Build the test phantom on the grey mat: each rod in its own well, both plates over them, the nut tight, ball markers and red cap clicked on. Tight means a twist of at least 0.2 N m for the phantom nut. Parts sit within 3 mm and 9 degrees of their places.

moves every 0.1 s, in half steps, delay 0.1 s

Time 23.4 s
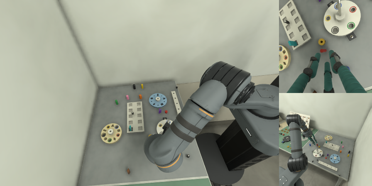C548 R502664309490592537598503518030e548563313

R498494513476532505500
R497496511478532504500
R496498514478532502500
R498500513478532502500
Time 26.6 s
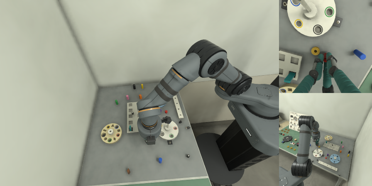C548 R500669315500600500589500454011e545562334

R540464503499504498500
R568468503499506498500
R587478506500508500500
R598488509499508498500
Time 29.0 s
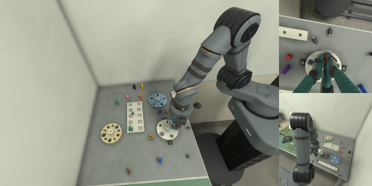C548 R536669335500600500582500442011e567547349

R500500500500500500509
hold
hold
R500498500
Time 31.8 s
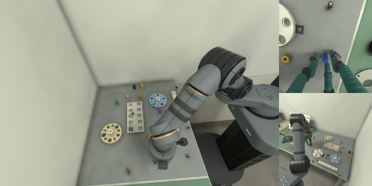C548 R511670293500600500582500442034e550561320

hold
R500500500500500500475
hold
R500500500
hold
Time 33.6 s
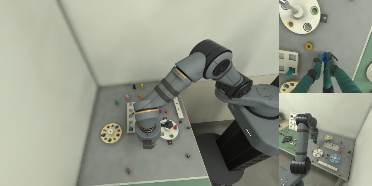C548 R497662314500600499582499442015e545560336

R526496605
R549498596
R571500579
R587502564
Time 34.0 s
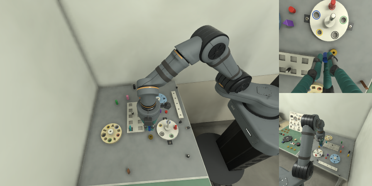C548 R504662336499600499582500442015e553554350

R598506544
R596508528
R576510511
R551510502
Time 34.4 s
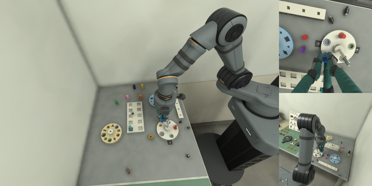C548 R524663345499600500582501442015e566548355

R525508499
hold
hold
hold
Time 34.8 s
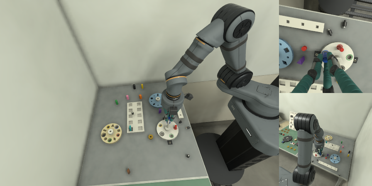C548 R528665345500600500582500442015e567547356

R500506500
R499512498
R499514498
R500512500
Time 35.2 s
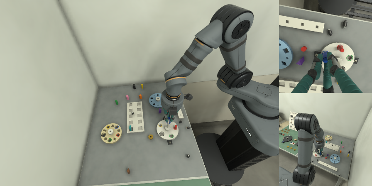C548 R528666345500600500582500442015e565548355

R500512500
R500514500
R500510500
hold
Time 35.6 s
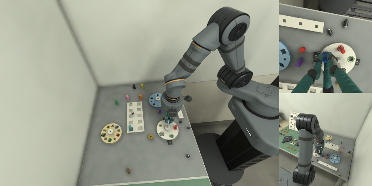C548 R528669344500600500582500442015e564549355

hold
R500502500500500500510
R500502500500500500508
hold
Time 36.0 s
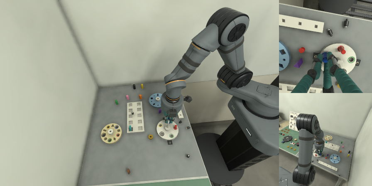C548 R528669344500600500582500442021e563549355

hold
R501490502
R501472502
R491464513500500500509
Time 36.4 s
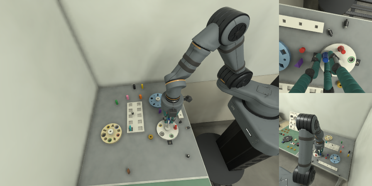C548 R528667345500600500582500442023e565548355

R483472536
R470482563
R459488587
R454494599
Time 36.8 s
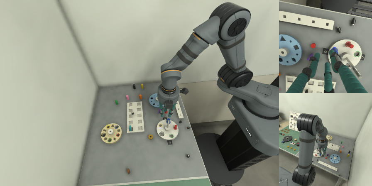C548 R522662357500600499582500442032e565548362

R453496603
R451498602
R451498602
R452500601502500501500
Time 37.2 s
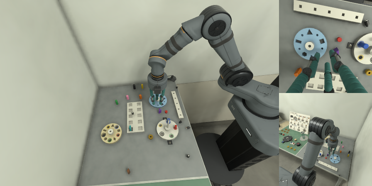C548 R512661378501600499582499442032e559554373

R453502603
R451502604
R451502602
R452504599
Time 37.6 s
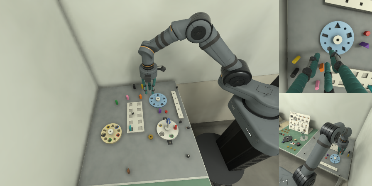C548 R501661400501600499582499443032e551563385

R453506595
R461510580
R471514558
R481512535
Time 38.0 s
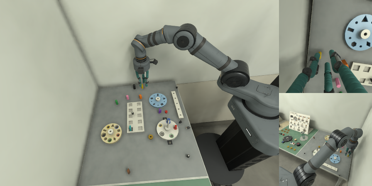C548 R493663417501600499582499443032e544576393

hold
hold
hold
hold
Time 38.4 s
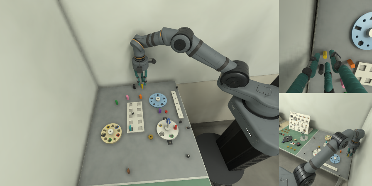C548 R492664419500600500582500443032e544577394

hold
R496516501
R494530502
R496532501
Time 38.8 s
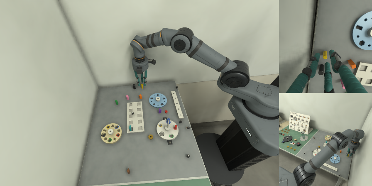C548 R491667419500600500582500442032e543579394

R498522501
R500512500
R500504500
hold
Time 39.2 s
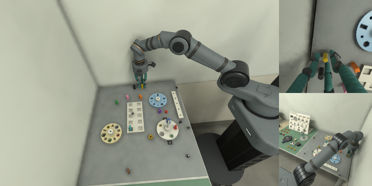C548 R491670419500600500582500443032e542581395

R500500500500500500476
hold
hold
hold
hold
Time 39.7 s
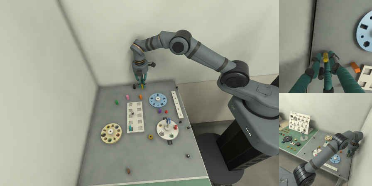C548 R491670419500600500582500443016e542581395

hold
hold
hold
R500498500500500500490
R502484493500502500500
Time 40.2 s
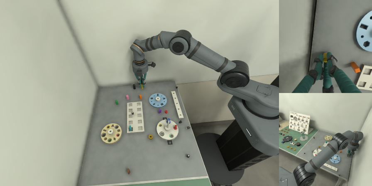C548 R491670419500600500582500443012e542581395

R505470482500504500500
R514466454500506500500
R522472425499508498500
R528480404499510498500
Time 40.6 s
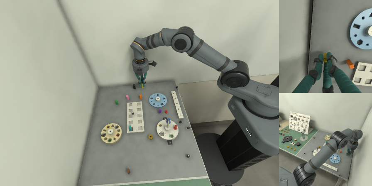C548 R493665413499600500580501440012e546571389

R531486399499512498500e529448450
R531492399499512498500
R533494399498512499500
R530498397498510499500
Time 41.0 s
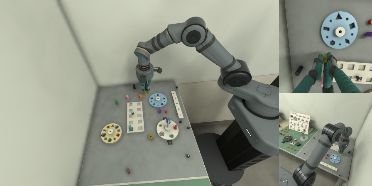C548 R500662391500600501574501433012e552560378

R530498397498510499500
R530500397499512498500
R530500397500512500500
R530500397500510500500
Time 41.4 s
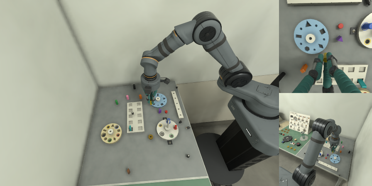C548 R507662369500600501568501427012e556554366

R530502397498510499500
R530504402498510499500
R528508411498510499500
R520510434500508500500
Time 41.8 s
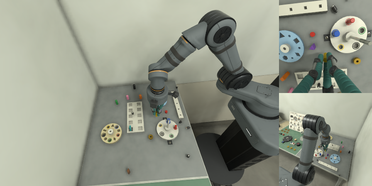C548 R513663348500600500562501422012e558551354

R512512457500506500500
R506508479
R502502493498500499500
hold
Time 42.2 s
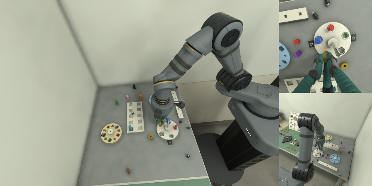C548 R516665340500600501560501420012e558551351

R501500502
R499502502
R500506500
R499510498
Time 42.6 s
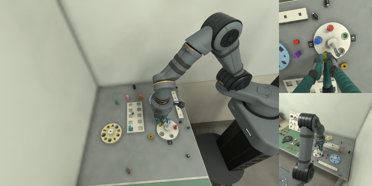C548 R516665340500600500560500420012e558551351

R499512498
R500512500
R500514500
R500516500
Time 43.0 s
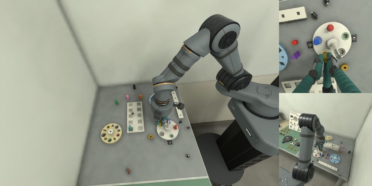C548 R516667340500600500560500420012e556552351

R500512500
hold
hold
R500500500500500500510
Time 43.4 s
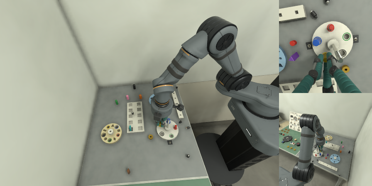C548 R516669340500600500560500420012e555553350

R500500500500500500509
hold
hold
R500496500
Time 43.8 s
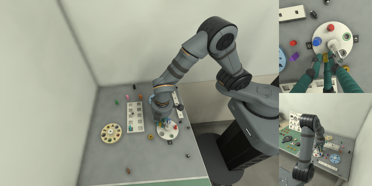C548 R516669340500600500560500420021e555553350

R500482500
R499468504500500500515
R492468521
R481476541501500502500
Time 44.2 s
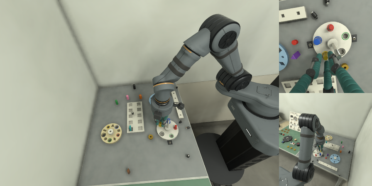C548 R516665340500600500560500420023e558551352

R466486568
R459490587502500501500
R455494594503500503500
R453496595
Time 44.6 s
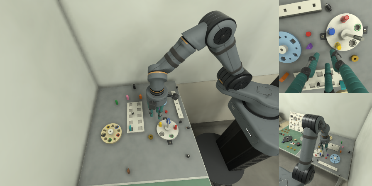C548 R508662356499600501560501420036e556553361

R453498597503500503500
R453500597
R455500596501500504500
R455500596502500506500
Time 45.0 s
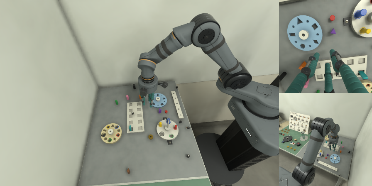C548 R498661376497600501560503420036e550559371

R455500596
R453502595503500503500
R453504595503502503500
R453504595504502505500
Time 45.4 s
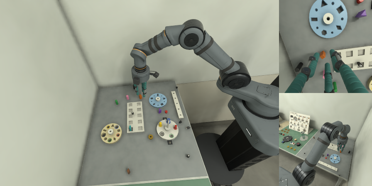C548 R488661397495600502560504420036e544569382

R456504592504500505500
R460506583
R467510564503500503500
R475512543
